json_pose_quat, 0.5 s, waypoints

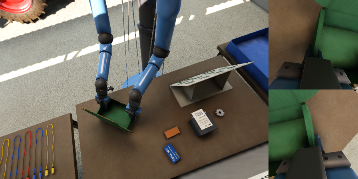R 547 5 841, 41 6 -91, 15 -99 0, 14. L 501 235 840, 41 7 -91, 16 -99 0, 13. Base. Camera 617 442 1717, -32 -33 -89, -55 83 -11
{"right": {"position": [0.547, 0.005, 0.841], "rotation": [0.017, -0.974, -0.073, -0.213], "gripper": 0.014}, "left": {"position": [0.501, 0.235, 0.840], "rotation": [0.019, -0.974, -0.077, -0.212], "gripper": 0.013}, "base": [0.000, 0.000, 0.000]}

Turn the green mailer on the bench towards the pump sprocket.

{"right": {"position": [0.547, 0.006, 0.824], "rotation": [0.020, -0.974, -0.068, -0.216], "gripper": 0.012}, "left": {"position": [0.501, 0.236, 0.823], "rotation": [0.015, -0.975, -0.077, -0.210], "gripper": 0.004}, "base": [0.000, -0.001, 0.000]}
